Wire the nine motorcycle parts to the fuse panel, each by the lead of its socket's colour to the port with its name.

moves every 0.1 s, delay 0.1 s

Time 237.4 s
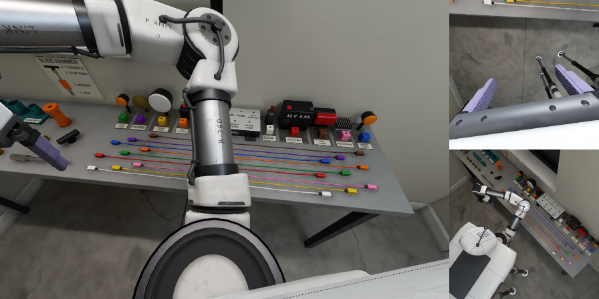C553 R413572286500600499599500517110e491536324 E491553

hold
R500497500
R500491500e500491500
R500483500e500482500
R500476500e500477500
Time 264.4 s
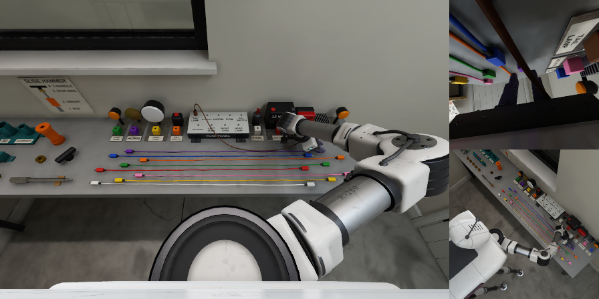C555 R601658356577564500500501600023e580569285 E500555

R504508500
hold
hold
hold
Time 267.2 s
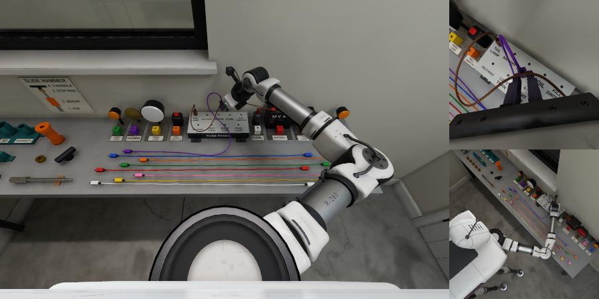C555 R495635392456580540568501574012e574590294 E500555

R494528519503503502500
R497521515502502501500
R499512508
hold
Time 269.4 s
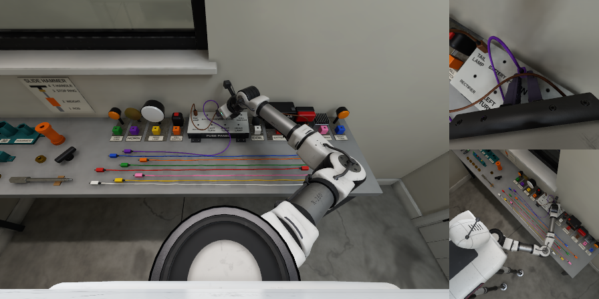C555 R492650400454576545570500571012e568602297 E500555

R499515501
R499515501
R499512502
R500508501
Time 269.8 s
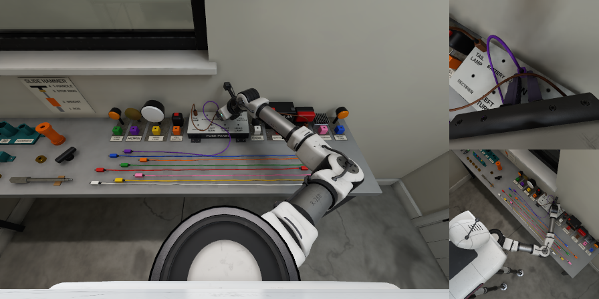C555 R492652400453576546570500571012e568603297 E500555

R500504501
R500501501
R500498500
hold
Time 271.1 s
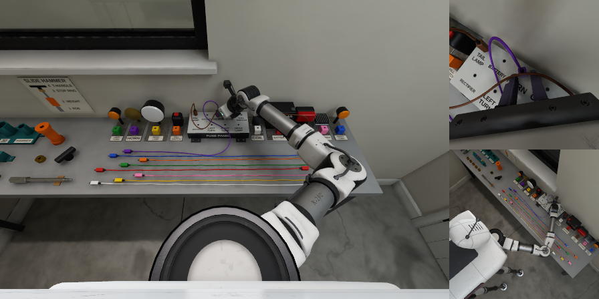C555 R493648398454577545570500571023e569601296 E500555

R512458476498492498500
R500465472496480495500
R488473470494468492500
R479483472494462489500
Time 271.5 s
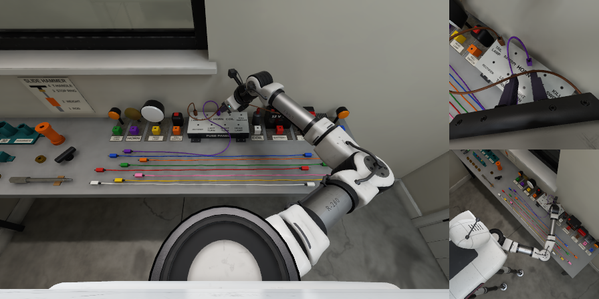C555 R497632389452580536560499580023e575592292 E500555

R476490476495461488500
R474493478497461488500e477483532
R474493479499462488500e474485532
R474493479501462487500
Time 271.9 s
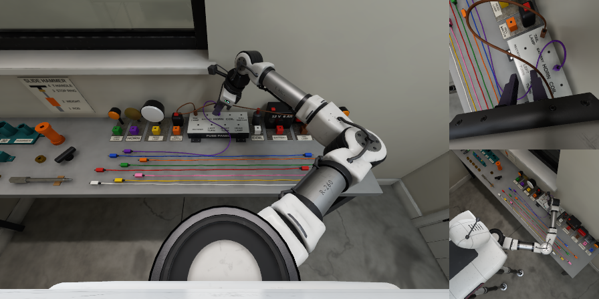C555 R488627378455589504507499600023e568583303 E500555

R474493480502462487500
R474494481504462488500
R473496482506463489500
R472497483508463490500
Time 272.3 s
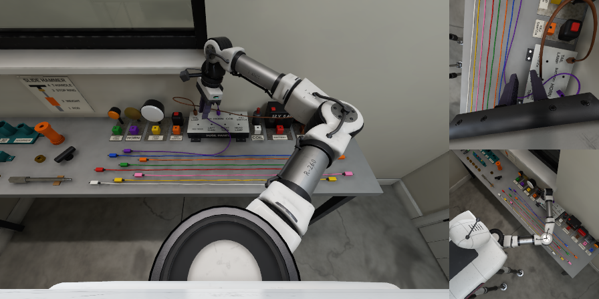C555 R477623369475596487453500588023e557575314 E500555

R471497483509463490500
R471497485511463491500
R470498486512463493500
R469500487513463495500e482495510
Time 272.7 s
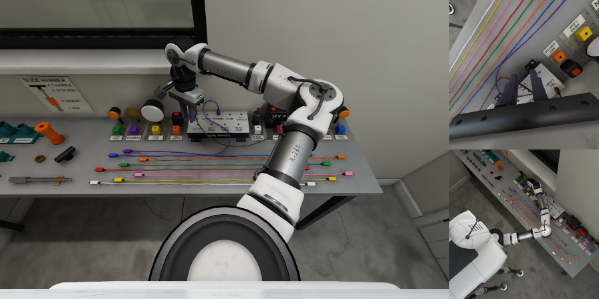C555 R464622362496600493413500550023e546568321 E500555

R468502488514463497500
R468504490515464499500
R467505492515464501500
R466506494516464503500
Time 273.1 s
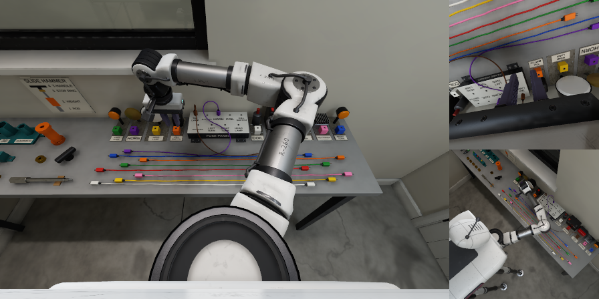C555 R451623357500599513400500497023e539567325 E500555

R466508496516464505500
R465511498515464508500
R465513499514464510500
R465515499513465512500
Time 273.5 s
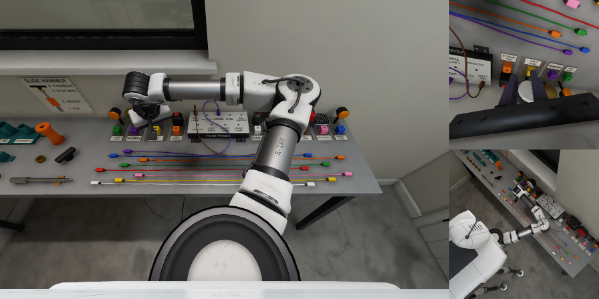C555 R436627355480593531416500446023e538570326 E500555

R466517499512465514500
R465521500510465516500
R466525500508466518500
R469531500506470519500
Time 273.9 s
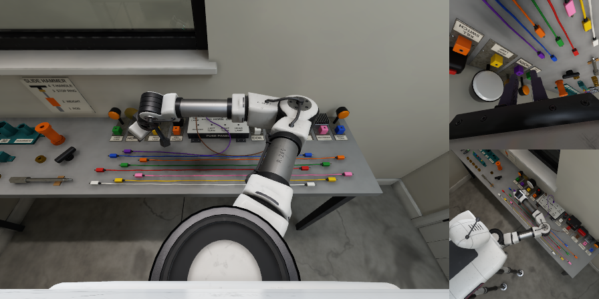C555 R421634354447580527455500411023e542583324 E500555

R473534500504475518500
R479532501502481515500
R484527501501486512500
R491516500501493507500
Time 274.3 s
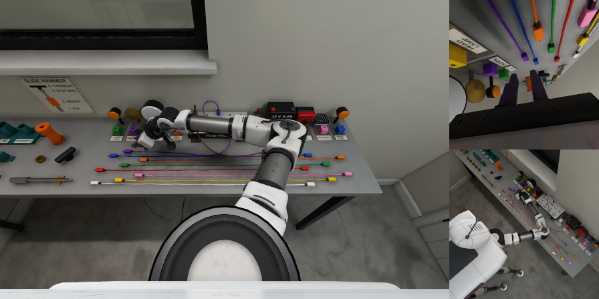C555 R409647353422563507491500400023e541600321 E500555

R497506500501498503500
hold
R501500501500500500500
hold
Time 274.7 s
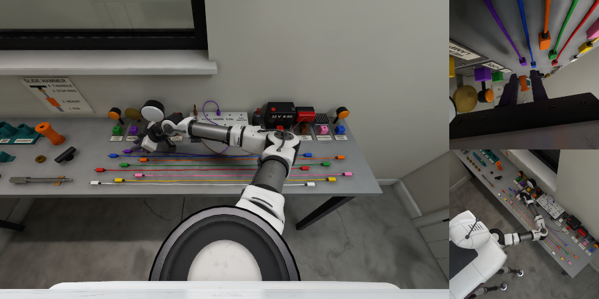C555 R407651354418557502498500400023e539607320 E500555

hold
R488504500500499500500
R477508500500498500500
R474512500500498500500
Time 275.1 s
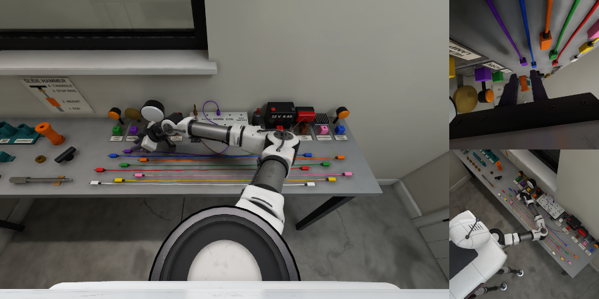C555 R405652354418557502498500400023e537607320 E500555

R479514501
R485514500500499500500
R491512500500500500476
R496508500500500500500
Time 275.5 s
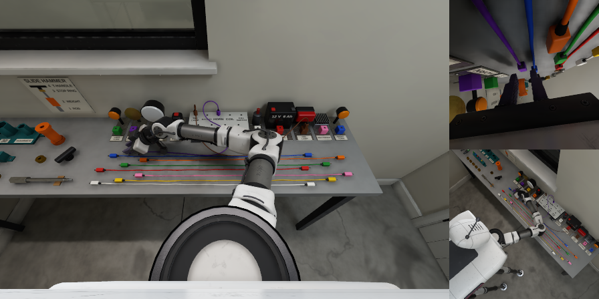C555 R396657354418557499501500400023e529610323 E500555

hold
hold
hold
hold
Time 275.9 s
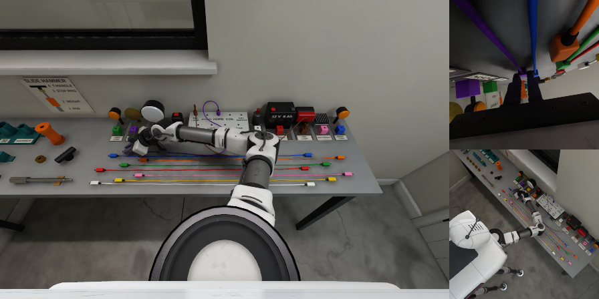C555 R395659354418557499501500400012e527611323 E500555

R500497501500499499500
R500485506500496493500
R500472512501492485500
R499466515502487479500
R498466516503483475500
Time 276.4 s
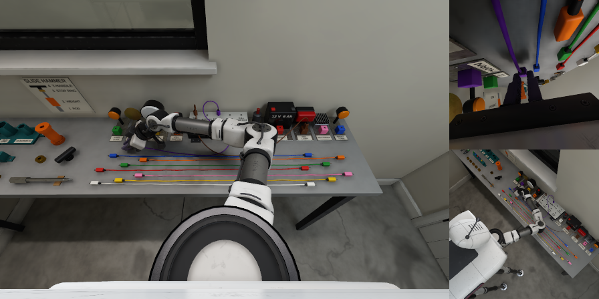C555 R395654356425565495507500400012e524603327 E500555

R498470514505481474500
R498475512507480475500
R499481511509480476500
R500484511511480477500
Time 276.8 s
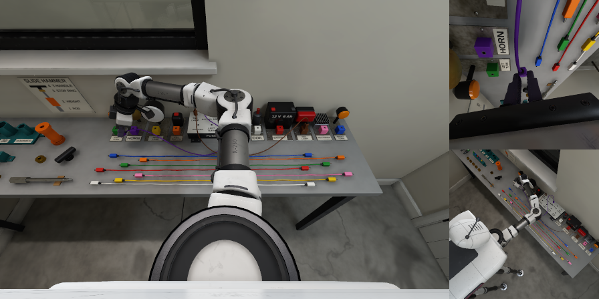C555 R394641362456588484534500406012e503582335 E500555

R500487510513480477500
R500489509514479478500
R500491509516479480500
R501493510517479481500
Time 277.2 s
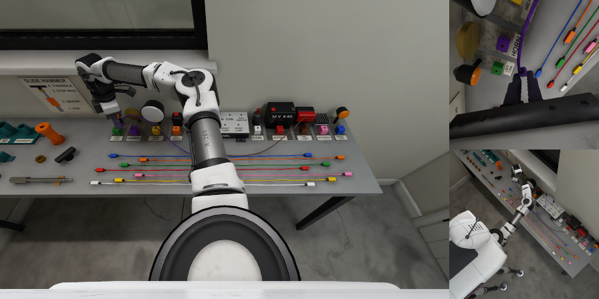C555 R394635367491599493561500421012e482569333 E500555

R501494510519480482500
R501496511520480484500
R501501512521479486500
R501506513521479488500
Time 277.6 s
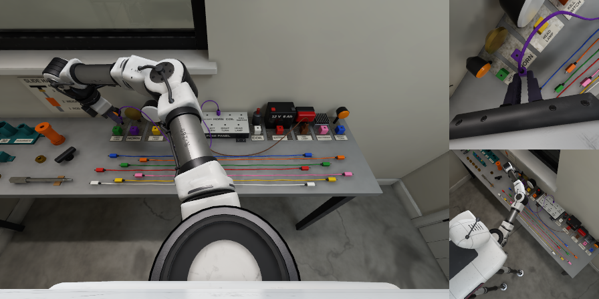C555 R395633371515596522582500443012e471562329 E500555

R502519514518482491500
R503529514514487494500
R504532512509492497500
R503526508504495499500
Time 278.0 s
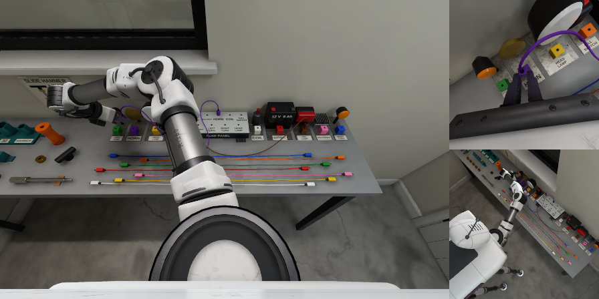C555 R395640377518584551594500466012e469561329 E500555

R501515504
hold
R500500500501500500500
hold
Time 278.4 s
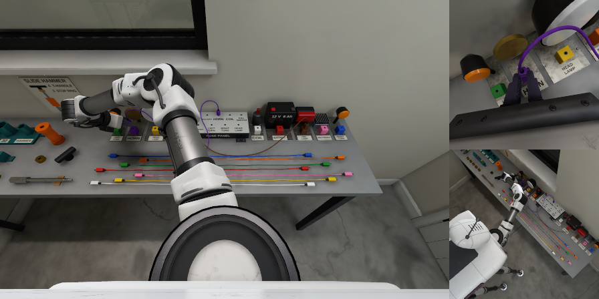C555 R396647379517582554596500471012e469565329 E500555

R500500500500500500500
hold
R500505500
R501510500
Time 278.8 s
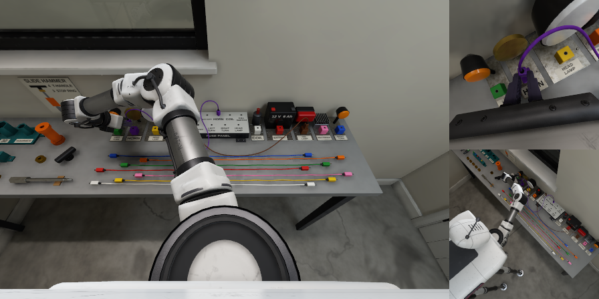C555 R396647379517582555596500471012e469565329 E500555

R501511500
R500509500
R500507500
R500506500
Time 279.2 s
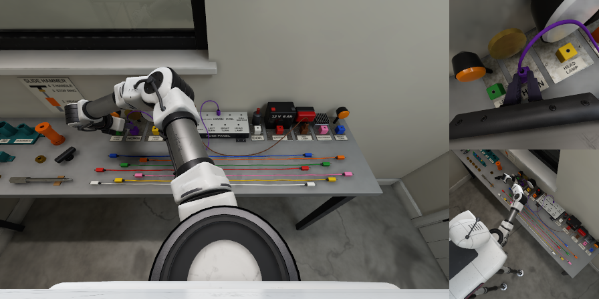C555 R396651379517582555596500471012e468567329 E500555

hold
hold
R500504498
R500503497
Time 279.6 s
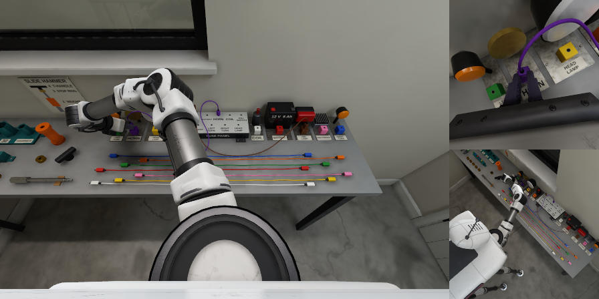C555 R396651379517581556596500471012e468567329 E500555

R501502498
R502502500
R502503501
R501503502
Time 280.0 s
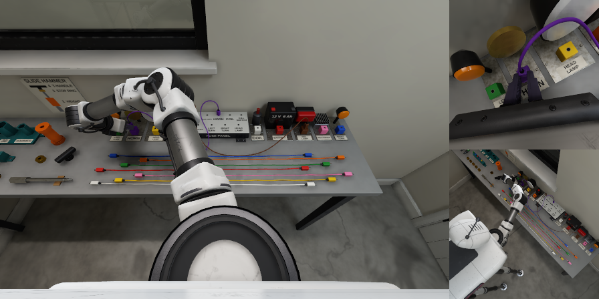C555 R396652379516582555596501471012e468567329 E500555

R499503501
hold
R499504499
R500504498
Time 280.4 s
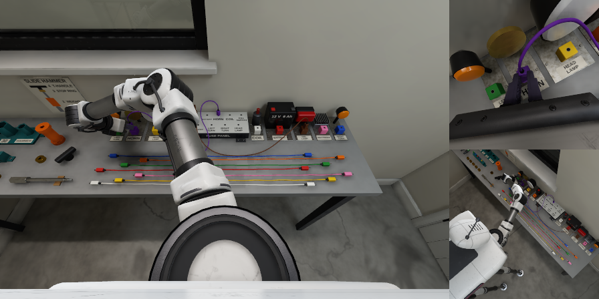C555 R396652379517582555596500471012e468568329 E500555

R500505499
R500505500
hold
R500505500
hold
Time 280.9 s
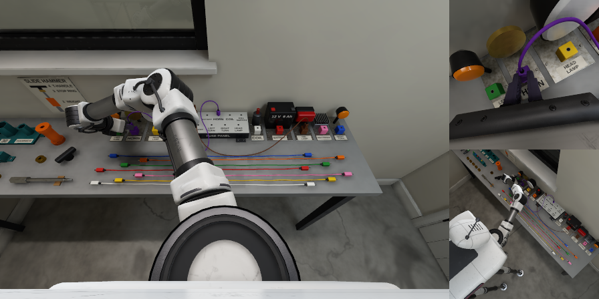C555 R396652379517581556596500471012e468568329 E500555

hold
R500511501
R500516501
R500517501
R500517502
R500509501
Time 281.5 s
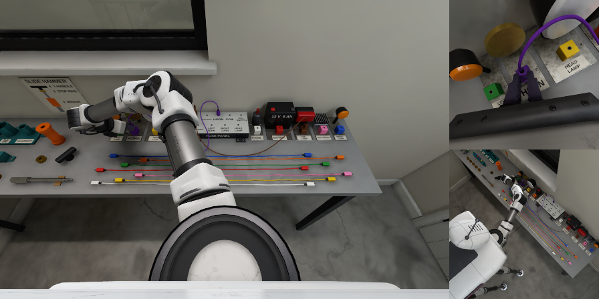C555 R396654380517581556596500470012e467569329 E500555

R500504501
R500501500
R500498500
R500497500
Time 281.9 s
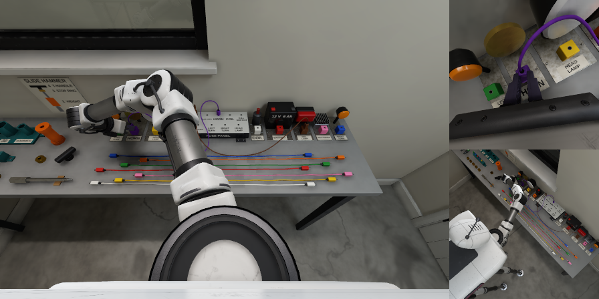C555 R396653379517582555596500471012e468568329 E500555

hold
hold
R500497500501500500511
hold
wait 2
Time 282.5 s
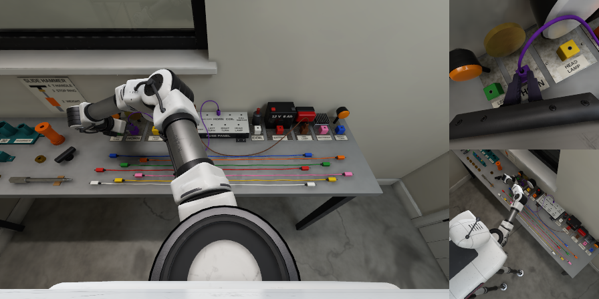C555 R396653379517582555596500471012e468568329 E500555

hold
hold
R499493496
R496478489
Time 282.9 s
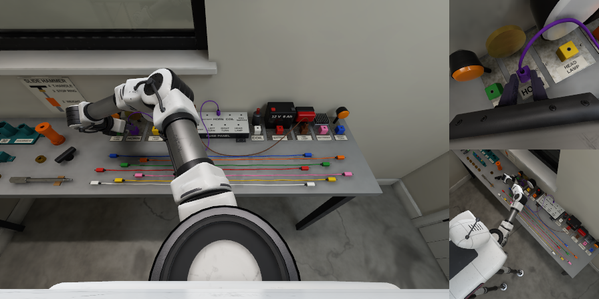C555 R396652379517582555596500471023e468568329 E500555

R494464481497502501500
R494459475492506502500
R495465474487511505500
R495477475481517509500
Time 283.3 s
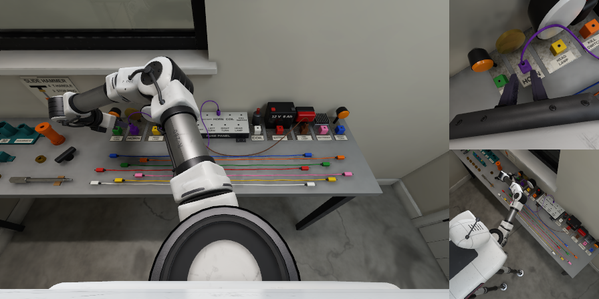C555 R394639372517585550594500467023e469560328 E500555

R497488478477520512500
R498495481476521514500
R499499483477521516500
R498500484479520518500
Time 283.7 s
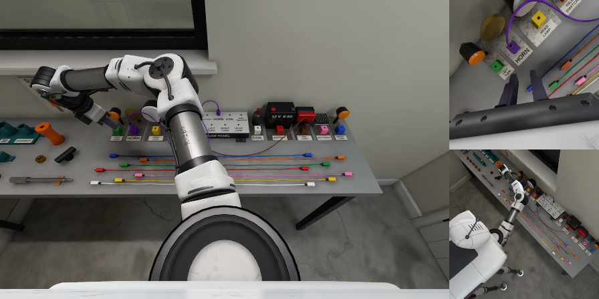C555 R393632362512598518582501443023e473561330 E500555

R499502485481520519500
R499504485482521521500
R500506486484521522500
R500507488486521523500
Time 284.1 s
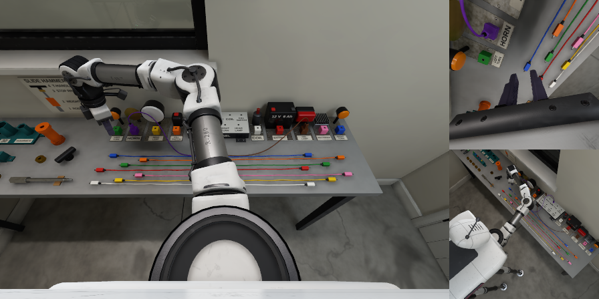C555 R392633355485598489560501420023e488568334 E500555

R500509488488521524500
R501513489489521525500
R502519491492521525500
R503527493494521525500
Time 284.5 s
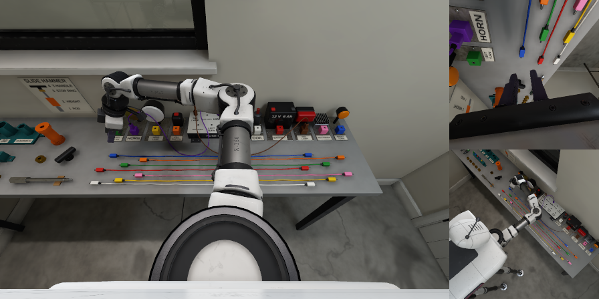C555 R392636350448584483532500405023e510582334 E500555

R503531494496519523500
R502532497498516519500
R501525499500510512500
R501512500500504505500
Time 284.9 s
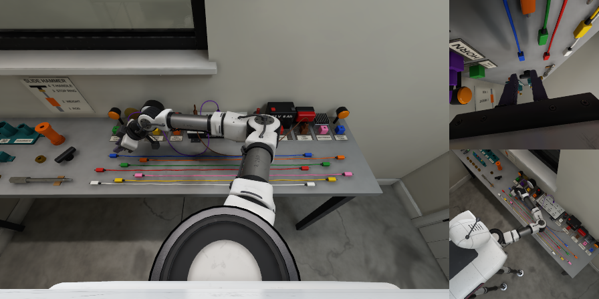C555 R393648348421561497504500400023e527601327 E500555

R500503501500501501500
R500500500
hold
hold
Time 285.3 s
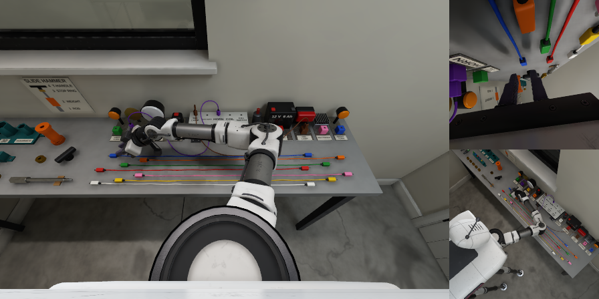C555 R393651348418557500500500400023e529605325 E500555

R489504500
R477509500
R474513499
R479514500
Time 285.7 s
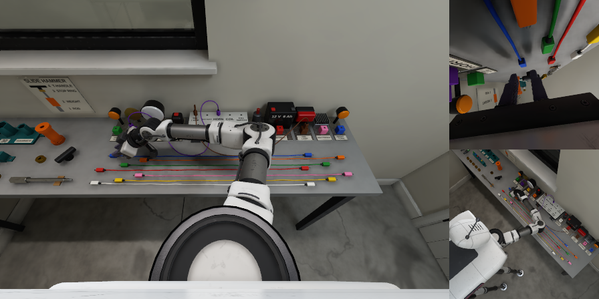C555 R387654348418557500500500400023e524606326 E500555

R486513500
R492512500500499500476
R496508500
hold
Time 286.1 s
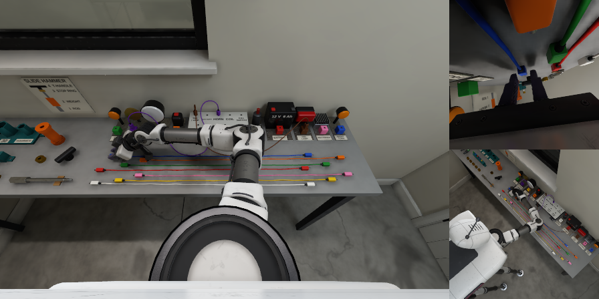C555 R382659348418557499501500400023e517609327 E500555

hold
hold
hold
R501497501500500499500
R505486502500499496500
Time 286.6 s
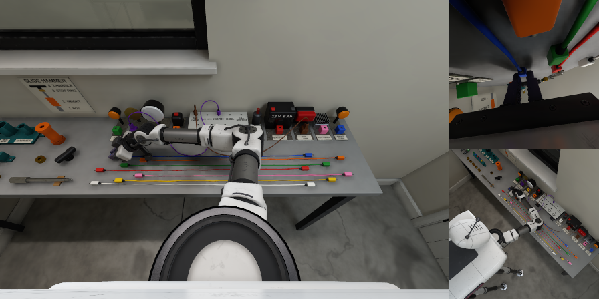C555 R382660348418557499501500400012e517609327 E500555

R510472503500497491500
R515460504501495487500
R520454505501494484500
R531455509501492481500
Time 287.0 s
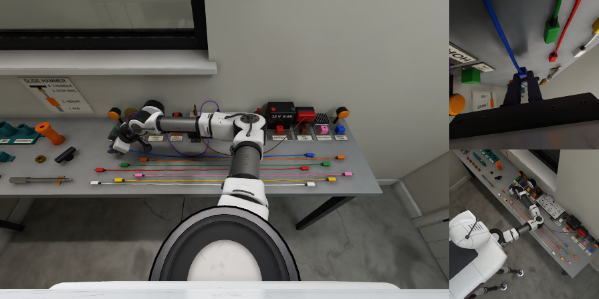C555 R386649349425566496505500400012e517598330 E500555

R542460512502490478500
R553471515503489477500
R561483517504489476500
R566492518505488477500
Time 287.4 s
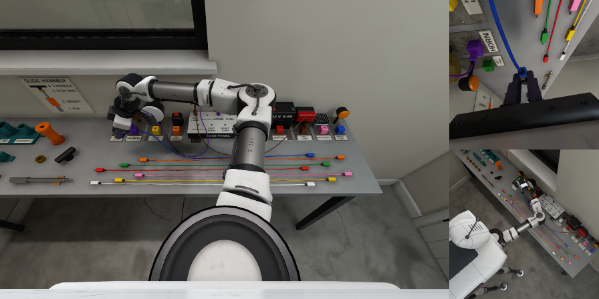C555 R403633354449586491519500402012e519577333 E500555

R567496518506488477500
R568498519507488478500
R568498519508488478500
R568499519509489478500
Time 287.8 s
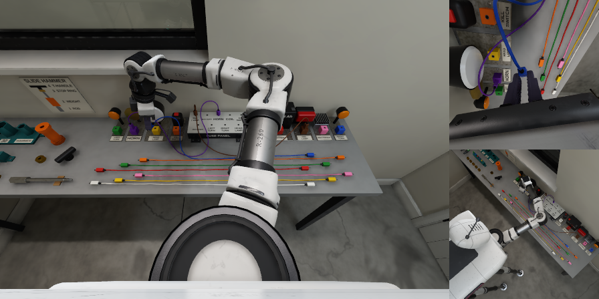C555 R431630362481598494535501406012e525564330 E500555

R569499519510489479500
R569498519510488480500
R568498519511488480500
R567499519512489480500
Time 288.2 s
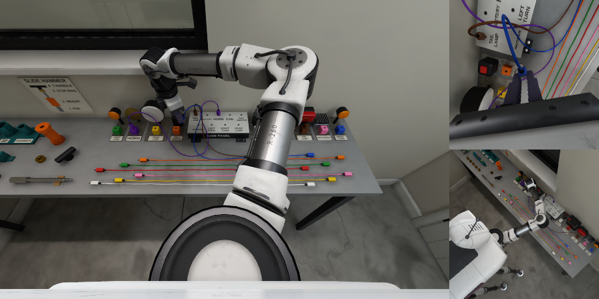C555 R459629370511599507551501414012e533553325 E500555

R565501518513489481500e524491485
R560509518512490484500e527505487
R551519517511491486500e523509490
R535529514509493490500
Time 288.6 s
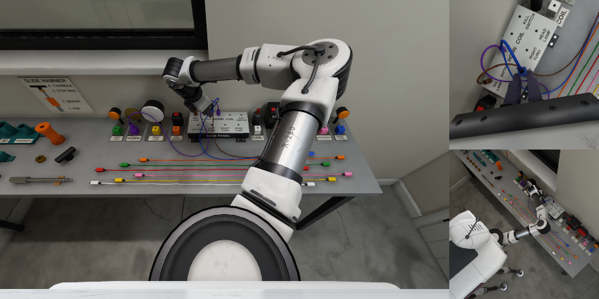C555 R487630378533590528565500424012e543549319 E500555

R519534511506495494500
R510532508503497497500
R506525506502498498500
R502514502
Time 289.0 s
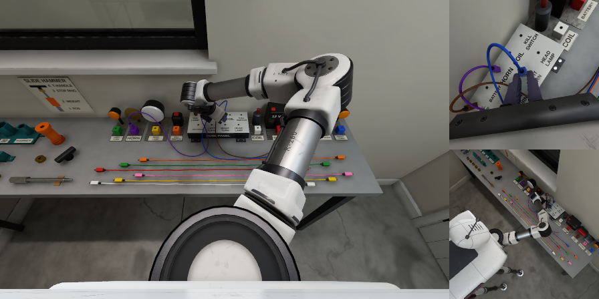C555 R498643383540583539570500429012e546555319 E500555

R500504500
hold
hold
hold
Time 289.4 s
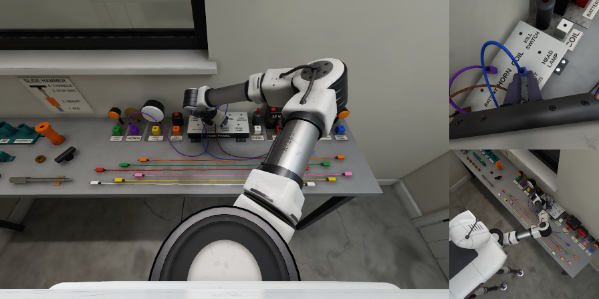C555 R498647383540582541571500430012e546557320 E500555

hold
R499504501
R499508501
R499510501
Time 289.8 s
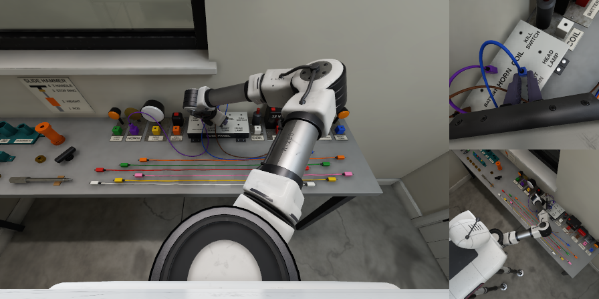C555 R498648384540582540571500430012e545557320 E500555

R500509500
R500506500
R500505500500500500500
hold
